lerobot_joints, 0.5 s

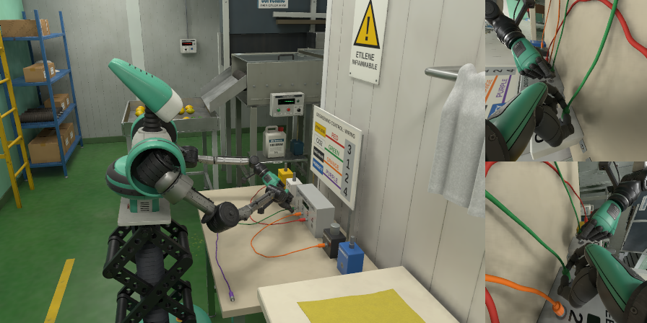R joints 48 6 -52 64 47 -36 -72, 624 85 34, 69 2 -72, -4 100 0, 4, tips 18 33 106, 18 59 108, 6 45 62, -10 43 55, -22 42 50. L joints 38 39 -34 71 90 -48 -113, 625 232 34, 68 -3 -73, 4 100 0, 4, tips 17 -33 106, 19 -59 109, 7 -46 62, -11 -43 56, -23 -42 51. Torso joints 290. Base. Camera 52 -1428 879, 21 91 -35, 98 -22 -1
{"right_j1.pos": 47.8, "right_j2.pos": 5.8, "right_j3.pos": -52.4, "right_j4.pos": 63.6, "right_j5.pos": 47.2, "right_j6.pos": -36.1, "right_j7.pos": -71.8, "right_grip.pos": 4, "right_thumb_x.pos": 18.3, "right_thumb_y.pos": 33.4, "right_thumb_z.pos": 106.4, "right_index_x.pos": 18.2, "right_index_y.pos": 58.7, "right_index_z.pos": 108.0, "right_middle_x.pos": 6.4, "right_middle_y.pos": 45.4, "right_middle_z.pos": 62.3, "right_ring_x.pos": -10.3, "right_ring_y.pos": 43.0, "right_ring_z.pos": 55.0, "right_little_x.pos": -22.3, "right_little_y.pos": 42.3, "right_little_z.pos": 49.9, "left_j1.pos": 38.0, "left_j2.pos": 38.8, "left_j3.pos": -34.5, "left_j4.pos": 71.5, "left_j5.pos": 90.1, "left_j6.pos": -47.5, "left_j7.pos": -112.9, "left_grip.pos": 4, "left_thumb_x.pos": 17.2, "left_thumb_y.pos": -33.5, "left_thumb_z.pos": 106.4, "left_index_x.pos": 18.6, "left_index_y.pos": -58.6, "left_index_z.pos": 108.5, "left_middle_x.pos": 6.6, "left_middle_y.pos": -45.7, "left_middle_z.pos": 62.0, "left_ring_x.pos": -10.5, "left_ring_y.pos": -43.3, "left_ring_z.pos": 55.8, "left_little_x.pos": -22.6, "left_little_y.pos": -42.4, "left_little_z.pos": 50.7, "t1.pos": 289.7, "forward.pos": 0.0, "left.pos": 0.0, "turn_left.pos": 0.0}

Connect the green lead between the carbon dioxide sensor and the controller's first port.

{"right_j1.pos": 49.3, "right_j2.pos": 4.4, "right_j3.pos": -52.3, "right_j4.pos": 60.0, "right_j5.pos": 49.3, "right_j6.pos": -35.4, "right_j7.pos": -74.1, "right_grip.pos": 0, "right_thumb_x.pos": 18.7, "right_thumb_y.pos": 43.8, "right_thumb_z.pos": 100.5, "right_index_x.pos": 20.5, "right_index_y.pos": 47.9, "right_index_z.pos": 101.3, "right_middle_x.pos": 6.4, "right_middle_y.pos": 45.4, "right_middle_z.pos": 62.4, "right_ring_x.pos": -10.4, "right_ring_y.pos": 43.3, "right_ring_z.pos": 54.9, "right_little_x.pos": -21.9, "right_little_y.pos": 42.4, "right_little_z.pos": 49.8, "left_j1.pos": 39.8, "left_j2.pos": 37.3, "left_j3.pos": -34.5, "left_j4.pos": 68.2, "left_j5.pos": 90.3, "left_j6.pos": -48.4, "left_j7.pos": -114.4, "left_grip.pos": 0, "left_thumb_x.pos": 18.5, "left_thumb_y.pos": -43.8, "left_thumb_z.pos": 101.2, "left_index_x.pos": 20.6, "left_index_y.pos": -46.5, "left_index_z.pos": 100.9, "left_middle_x.pos": 6.6, "left_middle_y.pos": -45.7, "left_middle_z.pos": 61.3, "left_ring_x.pos": -10.6, "left_ring_y.pos": -43.4, "left_ring_z.pos": 55.8, "left_little_x.pos": -22.3, "left_little_y.pos": -42.3, "left_little_z.pos": 50.8, "t1.pos": 289.7, "forward.pos": 0.2, "left.pos": 0.0, "turn_left.pos": 0.0}
